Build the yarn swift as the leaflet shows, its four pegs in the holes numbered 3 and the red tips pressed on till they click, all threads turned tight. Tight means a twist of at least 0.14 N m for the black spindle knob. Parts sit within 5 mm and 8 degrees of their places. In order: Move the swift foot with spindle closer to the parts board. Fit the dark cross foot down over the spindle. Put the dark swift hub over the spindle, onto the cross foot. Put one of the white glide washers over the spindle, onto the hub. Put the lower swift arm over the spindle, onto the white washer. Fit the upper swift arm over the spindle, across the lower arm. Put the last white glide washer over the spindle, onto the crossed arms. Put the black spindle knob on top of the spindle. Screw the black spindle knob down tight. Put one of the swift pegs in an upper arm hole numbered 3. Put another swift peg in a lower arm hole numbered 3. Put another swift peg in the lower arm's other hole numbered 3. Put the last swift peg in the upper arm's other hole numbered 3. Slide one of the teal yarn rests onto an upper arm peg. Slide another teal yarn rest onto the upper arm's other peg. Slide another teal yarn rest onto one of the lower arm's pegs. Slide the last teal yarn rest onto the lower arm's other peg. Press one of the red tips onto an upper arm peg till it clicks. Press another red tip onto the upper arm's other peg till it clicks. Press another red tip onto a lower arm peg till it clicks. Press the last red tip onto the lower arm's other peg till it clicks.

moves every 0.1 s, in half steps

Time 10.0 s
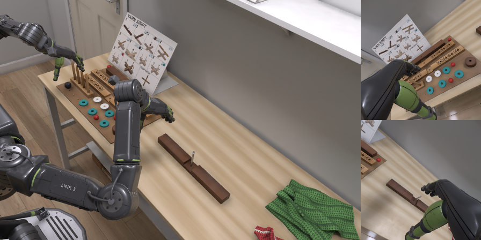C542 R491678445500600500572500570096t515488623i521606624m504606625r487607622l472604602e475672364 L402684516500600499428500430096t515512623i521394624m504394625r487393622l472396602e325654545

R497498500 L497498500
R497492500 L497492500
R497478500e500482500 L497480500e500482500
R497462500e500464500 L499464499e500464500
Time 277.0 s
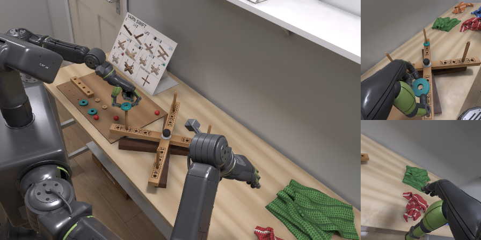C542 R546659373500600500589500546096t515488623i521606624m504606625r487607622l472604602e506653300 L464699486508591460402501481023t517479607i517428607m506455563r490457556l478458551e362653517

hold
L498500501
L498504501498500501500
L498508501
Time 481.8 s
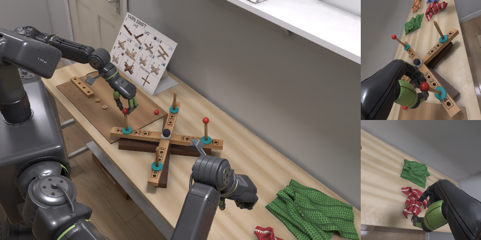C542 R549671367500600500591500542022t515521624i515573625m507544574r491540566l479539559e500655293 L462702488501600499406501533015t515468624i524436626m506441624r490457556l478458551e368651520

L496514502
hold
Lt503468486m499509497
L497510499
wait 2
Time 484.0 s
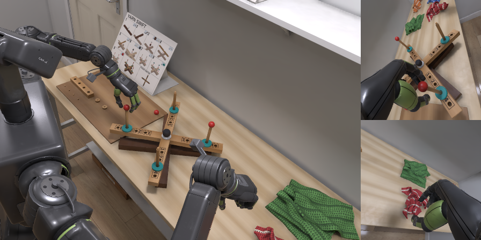C542 R549671367500600500591500542022t515521624i515573625m507544574r491540566l479539559e500655293 L463700489501600499406501533032t515477624i524429625m506431625r490458560l478460554e369651520

L499488498r500500502
L497478497i500499500r500501504l500500504
L496472495t500494499i500502499m500503499l501500503
L497472497t500500501i500501500m500501500
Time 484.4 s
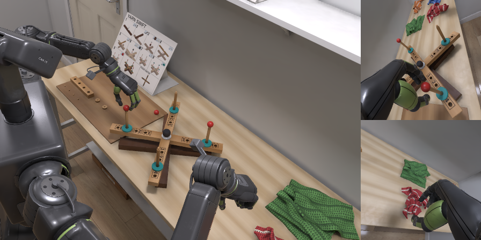C542 R549671367500600500591500542022t515521624i515573625m507544574r491540566l479539559e500655293 L463696488501600499406501533031t515476624i523429625m506430625r490460565l478461559e369651520

L498482496498500501500t500493499i500505500m500504499r501500500l501500500
Lt501487497i499508499m500507498r500500497l500500497
Lt500501500i500501500m500499500r500500501l500500501
Lt499500501i500503500m500503501
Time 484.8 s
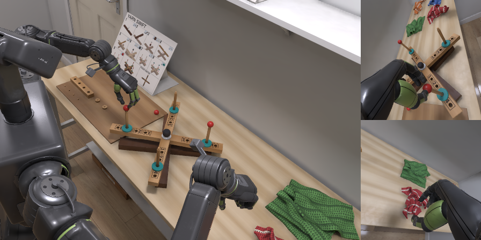C542 R549671367500600500591500542022t515521624i515573625m507544574r491540566l479539559e500655293 L463694488500600499406501533015t516466622i523436624m506436624r490460564l478461558e369651520

Lt499503502i501502501m500502501
hold
Lt500496500i500504500m500505500
Lt500499500i500501500m500500501
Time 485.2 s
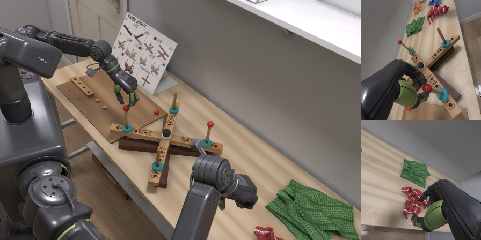C542 R549671367500600500591500542022t515521624i515573625m507544574r491540566l479539559e500655293 L463694488500600499406501533016t515469624i524438625m506438625r490460566l478461560e369651520

Lt501492498i499504499m500504499r500500499l501500499
Lt500498500i500503500m500502500
Lt501489497i499506498m500506497r500500498
Lt502480492i499510496m499510495r500500497l500500497
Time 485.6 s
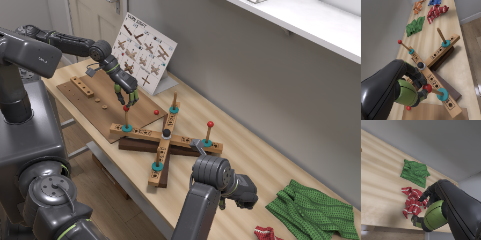C542 R549671367500600500591500542022t515521624i515573625m507544574r491540566l479539559e500655293 L463694488500600499406501533007t516463623i523442625m506442625r490460565l479461559e369651520

Lt500498500i500501500m500502500r500500501l500501500
Lt500495498i500503499m500503499r500499499l500500499
Lt499509504i500496502m500495503r500500502l500500502
Lt499509503i501497501
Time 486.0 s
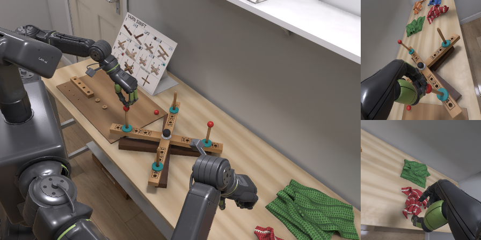C542 R549671367500600500591500542022t515521624i515573625m507544574r491540566l479539559e500655293 L463694488500600499406501533000t516456621i523445624m506446623r490460565l479461558e369651520

Lt499509503m500495502
hold
hold
L497500499
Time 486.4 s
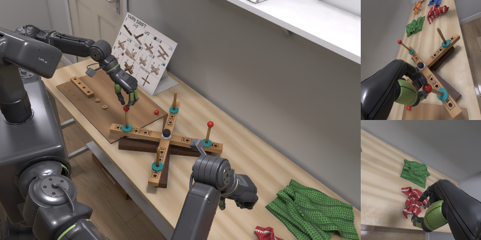C542 R549671367500600500591500542022t515521624i515573625m507544574r491540566l479539559e500655293 L463694488500600499406501533009t515465624i524442625m506441625r490460566l479461560e369651520

L498504501
L498506501
L497506499
L496508500
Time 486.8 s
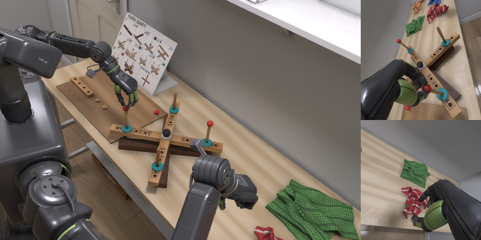C542 R549671367500600500591500542022t515521624i515573625m507544574r491540566l479539559e500655293 L463696488500600499406501533009t515465624i524442625m506441625r490460566l479461560e369651520

L494508501
L494508501
L493510499
L495510498
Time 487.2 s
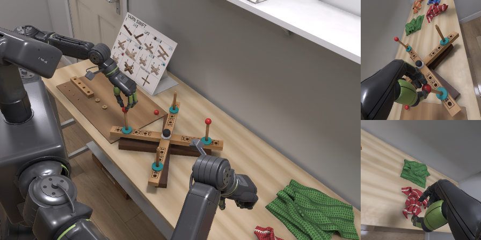C542 R549671367500600500591500542022t515521624i515573625m507544574r491540566l479539559e500655293 L462698488500600499406501533009t515465624i524442625m506441625r490460566l479461560e368651520

L497510499
L497510499
L497508499
L497506499
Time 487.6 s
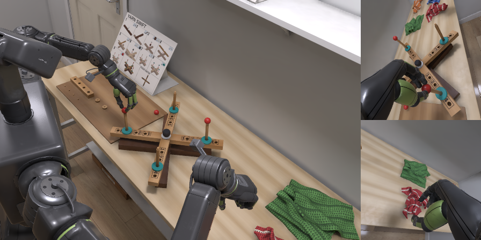C542 R549671367500600500591500542022t515521624i515573625m507544574r491540566l479539559e500655293 L462699488501600499406501533011t515467625i524441625m506440625r490460566l479461560e368651520

Lt501498499i499500500m500501500
hold
Lt501497499i499501500
Lt501495499m500502500
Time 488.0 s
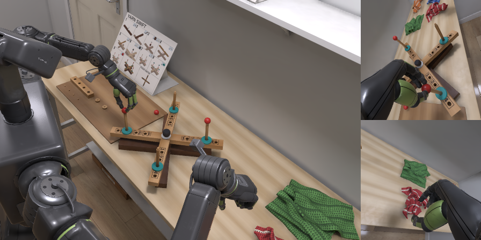C542 R549671367500600500591500542022t515521624i515573625m507544574r491540566l479539559e500655293 L462699488501600499406501533012t515467624i524440625m506440625r490460566l479461560e368651520

L498506501t501492498i499504499m500504499r500500499l500500499
L497508499r500499498l500500498
L497510499
L496512500m500503498r500499498
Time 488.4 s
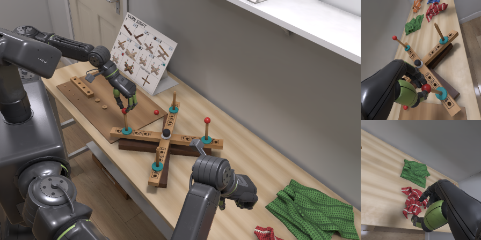C542 R549671367500600500591500542022t515521624i515573625m507544574r491540566l479539559e500655293 L462700488501600499406501533011t514467624i523440625m506441626r490459564l478461558e368651520

L496514502
L498516501501500502500
L497518499
L497516499
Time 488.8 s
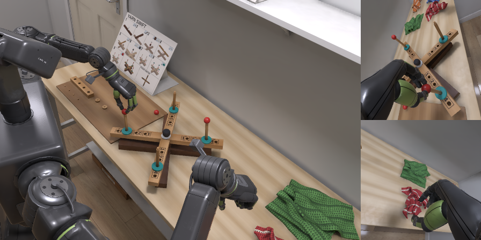C542 R549671367500600500591500542022t515521624i515573625m507544574r491540566l479539559e500655293 L462701488501600499406501533011t514467624i523440625m506440625r490459563l478461558e368651520

L496516500
L496518502
L498520501
L498522501
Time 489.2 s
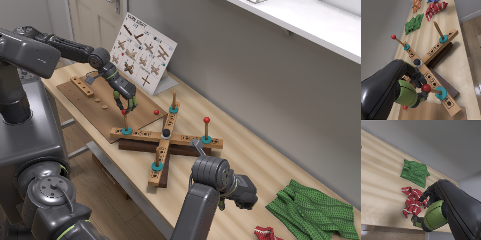C542 R549670367500600500591500542022t515521624i515573625m507544574r491540566l479539559e500655293 L462702488501600499406501533012t514467624i523440625m506441625r490459563l478461558e368652520

L496524502
L501500502500500500500
L500498500
hold
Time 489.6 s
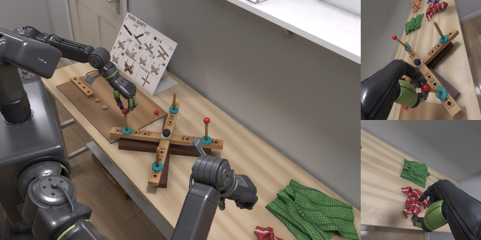C542 R549671367500600500591500542022t515521624i515573625m507544574r491540566l479539559e500655293 L462701488501600500406501533013t514467624i524439626m506440625r490459563l478461558e368652520

hold
hold
hold
hold
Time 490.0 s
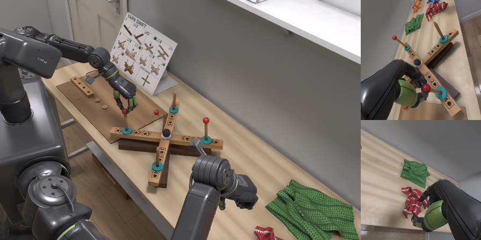C542 R549671367500600500591500542022t515521624i515573625m507544574r491540566l479539559e500655293 L462701488501600500406501533013t514467624i524439626m506440625r490459563l478461558e368651520

L498504501
hold
L497500499499500503500
L499496498
L502492499499500503500
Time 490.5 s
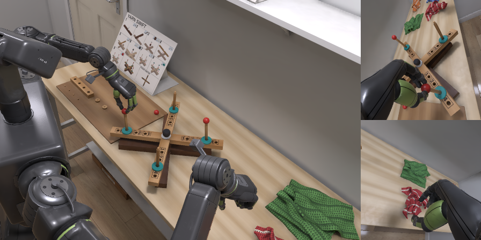C542 R549671367500600500591500542022t515521624i515573625m507544574r491540566l479539559e500655293 L462701488500600499406500533013t514467624i524439626m506440625r490459563l478461558e368652520

L503488501m500505498l501500499
L502486499r500500499
L502484499
L499484498
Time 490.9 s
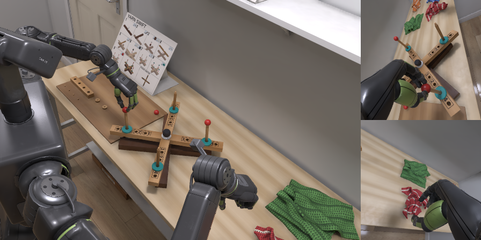C542 R549671367500600500591500542022t515521624i515573625m507544574r491540566l479539559e500655293 L463699488499600499406499533012t514467624i524439626m507440626r490459563l479461557e369651520

L500486500t501493499
L500478500t501497499i500502499m500502499
L501466502t500501500i500499500m500499500
L505468511503504497500t500502500i500497500m500497500
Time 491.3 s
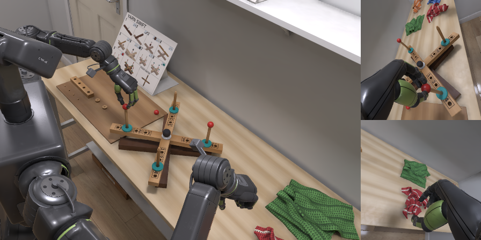C542 R549671367500600500591500542022t515521624i515573625m507544574r491540566l479539559e500655293 L463694488499600499406499533014t514468624i524438626m507440626r490459562l479461557e370651520

L513480523507508490500t500504500i500495500m500495500
L516508534513514485500t501511500i500489500m500488500r500500501l500500501
L518534544518520483500i500491500r500500502l500500502
L523550549519522480500t501507500
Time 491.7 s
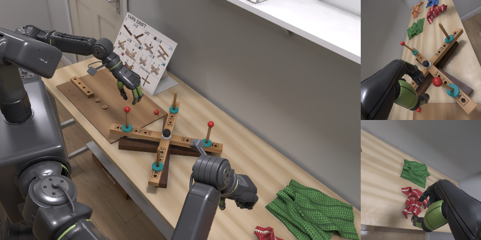C542 R549671367500600500591500542022t515521624i515573625m507544574r491540566l479539559e500655293 L466694494507600506409504541028t514474624i524431626m507432626r490459563l479461557e369651520

L524558553519524478500r500500502l500500502
L524560553519524480500
L524558553521524479500m500500499r500501501
L524558553520524477500r500501501
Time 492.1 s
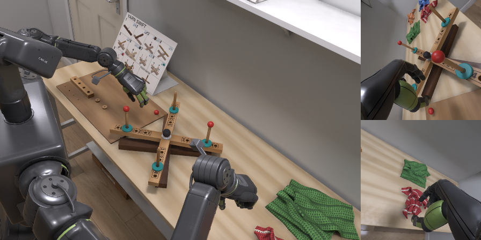C542 R549671367500600500591500542022t515521624i515573625m507544574r491540566l479539559e500655293 L474708508526595518420511559036t515479624i524427626m507427626r490459565l479461559e370654520

L525560554520524477500
L525560554521524479500
L525560554520524477500
L524558553520524477500
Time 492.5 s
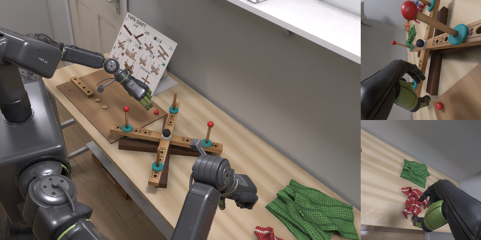C542 R549671367500600500591500542022t515521624i515573625m507544574r491540566l479539559e500655293 L480721521545586525433513573036t515479624i524427626m507427625r490460566l479461559e374660521

L524558553520524477500
L524556551519522480500e535550495
L522552547518520481500e536550492
L519538535515516484500
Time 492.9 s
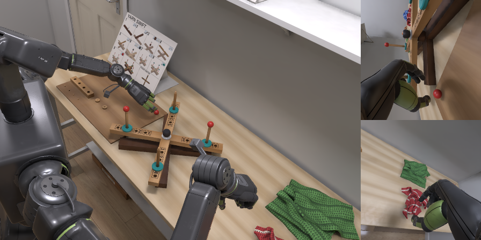C542 R549670367500600500591500542022t515521624i515573625m507544574r491540566l479539559e500655293 L487733532561574528448511585036t515479624i524427626m507427625r490460566l479461559e381671520

L511528524511512490500
L504512514508506494500
hold
L499498498
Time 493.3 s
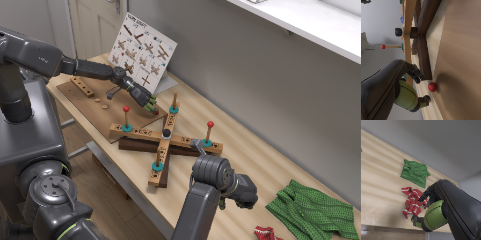C542 R549671367500600500591500542022t515521624i515573625m507544574r491540566l479539559e500655293 L489736536566569528453509588036t515479624i524427626m507427625r490460566l479461559e384675518

hold
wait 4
L499496498
hold
hold
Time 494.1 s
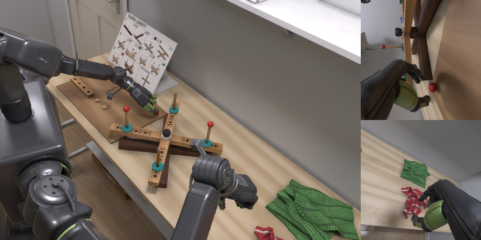C542 R549671367500600500591500542022t515521624i515573625m507544574r491540566l479539559e500655293 L489736536566569529453509588036t515479624i524427626m507427625r490460566l479461559e384675518

L502504499i500501500m500501500e505514496
L504512500e508522494
L507518501e515524493
L508518503e516522492
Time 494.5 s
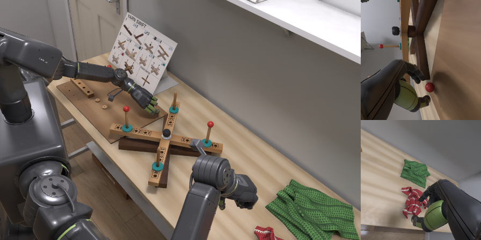C542 R549671367500600500591500542022t515521624i515573625m507544574r491540566l479539559e500656293 L490739536566569528453509588036t515479624i524428626m507428625r490460566l479461559e386679517

L507518501
L505518502
L503514501
L502508499
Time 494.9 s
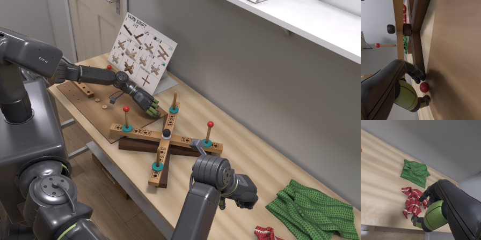C542 R549671367500600500591500542022t515521624i515573625m507544574r491540566l479539559e500655293 L492743537566569529453508588036t515479624i524428626m507428625r490460566l479461559e389682516

hold
hold
Lt500495500i500506500m500504500
hold
Lt500495500i500506500m500504500
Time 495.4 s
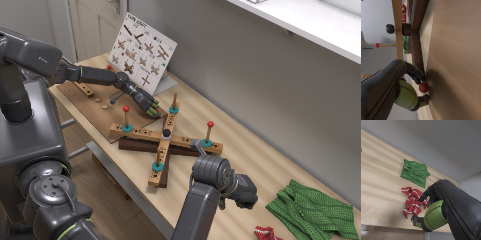C542 R549671367500600500591500542022t515521624i515573625m507544574r491540566l479539559e500655293 L492743537566569529453508588029t515475624i524433626m507431625r490460566l479461559e389682516

Lt500496500i500506499m500504500
Lt500496500i500506499m500504500
Lt500496500i500506500m500504500
Lt500501500i499500500m500504500
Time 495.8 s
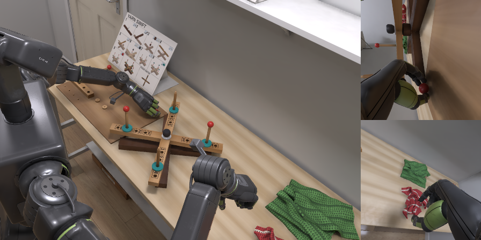C542 R549671367500600500591500542022t515521624i515573625m507544574r491540566l479539559e500655293 L492743537566569529453508588021t515473625i524437626m507436625r490460566l479461559e389682516

Li500499500m500504501
Lm500504500
Lt500497500i500502500m499500500
Lt501491498i499504499m500501498r500499499l500500499
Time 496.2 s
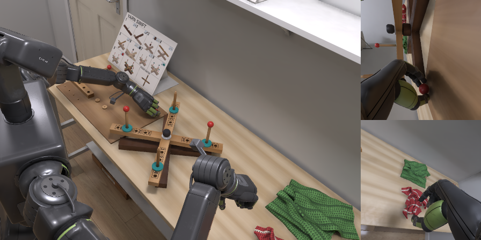C542 R549671367500600500591500542022t515521624i515573625m507544574r491540566l479539559e500655293 L492743537566569529453508588022t515474625i524437626m506438626r490460566l479461559e389682516

Lt501492498m500500499r500500497l500500497
Li500504499m500502499
Lt500494499i500505499m500503499r500500497
Lt500493499m500504499r500500497l501499498
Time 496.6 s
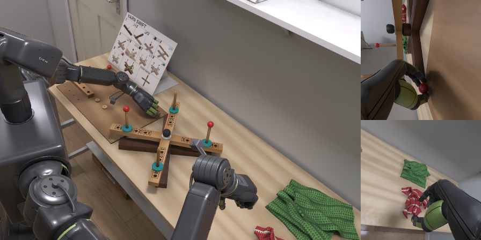C542 R549671367500600500591500542022t515521624i515573625m507544574r491540566l479539559e500655293 L492743537566569529453508588020t515472624i524437626m506437625r490460563l478461557e389682516

Li499506499r500500497l501499498
Lr500500497l501499498
Ll500500498
hold
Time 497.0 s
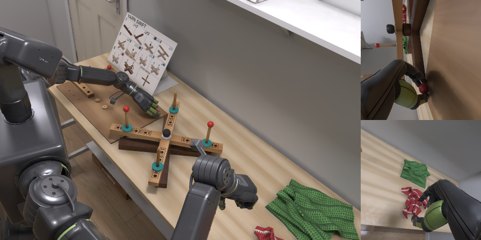C542 R549671367500600500591500542022t515521624i515573625m507544574r491540566l479539559e500655293 L492743537566569529453509588019t514472625i524438626m506438625r491460559l479460554e389682516

L497500499t501492498i499505498r499499499l500499498
L496500502
Lr500499499
Lt501491498i499506498m500504498r500499499
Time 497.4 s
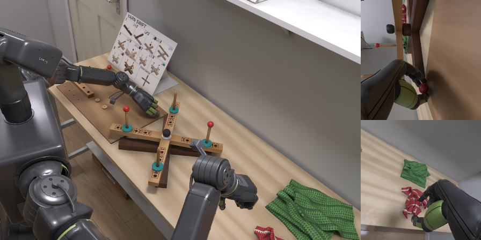C542 R549671367500600500591500542022t515521624i515573625m507544574r491540566l479539559e500655293 L492743537566569529453509588019t514472624i524437626m506438625r490459558l479459552e389682516

Lt501492498r500499498l500500499
Lm500503499
L497490499i500505498r500499499
L495472498502496504500t501491498
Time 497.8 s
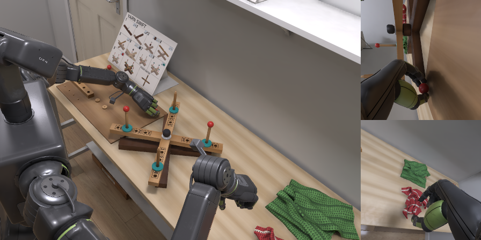C542 R549671367500600500591500542022t515521624i515573625m507544574r491540566l479539559e500655293 L491742537566570529453508588019t514472624i524438625m507438625r490458557l478459552e389682516

L484452499501494506500t501492499i499505499
L468438502500490509500
L457440507500486515500
L456458509501480522500
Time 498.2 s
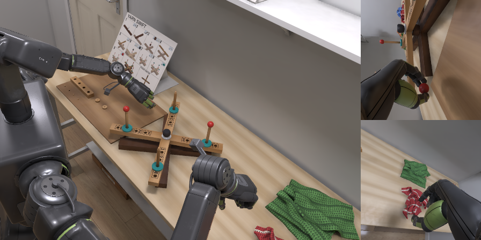C542 R549671367500600500591500542022t515521624i515573625m507544574r491540566l479539559e500655293 L484731538556575535444503583019t514472625i524438626m507438625r490458557l478459552e380671519

L452476516501474526500
L441482521502472528500
L430482524502472528500
L425484524499472527500
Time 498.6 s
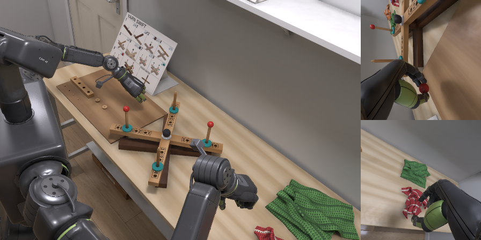C542 R549671367500600500591500542022t515521624i515573625m507544574r491540566l479539559e500655293 L470728543532584545429489570019t514472625i524438626m507438625r490458557l478459552e373661520

L425484524499472527500
L426484526502472528500
L426486526502472528500
L430488524500474529500
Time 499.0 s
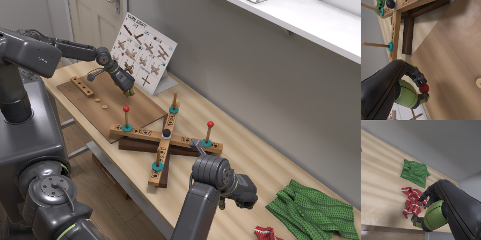C542 R549671367500600500591500542022t515521624i515573625m507544574r491540566l479539559e500655293 L453726548505587549420474555019t514472625i524438626m507438625r490458557l478459552e366655519

L435490521498472523500
L443494520494468511500
L451498518490466502500
L455500517488466497500
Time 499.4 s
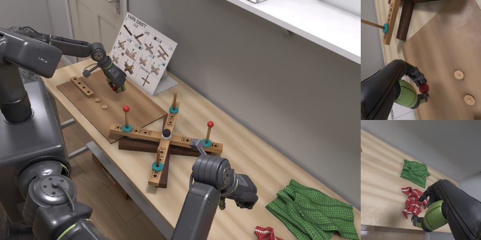C542 R549671367500600500591500542022t515521624i515573625m507544574r491540566l479539559e500655293 L440725553487590542412470536019t514472625i524438626m507438625r490458557l478459552e362651518

L458500515489464494500
L458502515489464494500
L460502514489464494500
L459502512489464494500
